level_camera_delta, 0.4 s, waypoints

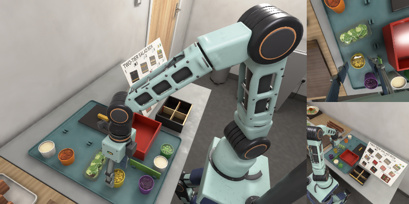R -51 599 321, -3 100 -9, 42 10 90, 70. Base. Camera 663, 8 64 76, 99 -12 0

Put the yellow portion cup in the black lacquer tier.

R500507499500500500500
